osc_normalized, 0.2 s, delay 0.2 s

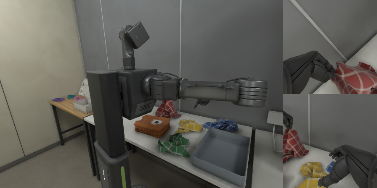R 485 -160 217, 3 50 -86, 99 9 9, 70, tips 12 -2 104, 18 80 105, 3 81 105, -11 81 102, -23 81 90. L 606 209 212, 4 -3 -100, -99 -11 -4, 0, tips 12 -28 105, 18 -40 105, 3 -40 106, -11 -38 102, -24 -40 92. Base. Camera -357 -608 547, 60 76 -25, 77 -63 -6

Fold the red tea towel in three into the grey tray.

[0.006, 0.033, 0.051, 0.132, 0.036, -0.018, -0.74, 0.000, 0.000, 0.000, 0.000, 0.000, 0.000, 0.000, 0.000, 0.000, 0.000, 0.000, 0.000, 0.000, 0.000, 0.000, -0.027, -0.008, 0.183, -0.016, 0.004, -0.035, 1.00, 0.000, 0.000, 0.000, 0.000, 0.000, 0.000, 0.000, 0.000, 0.000, 0.000, 0.000, 0.000, 0.000, 0.000, 0.000, 0.000, 0.000, 0.000]
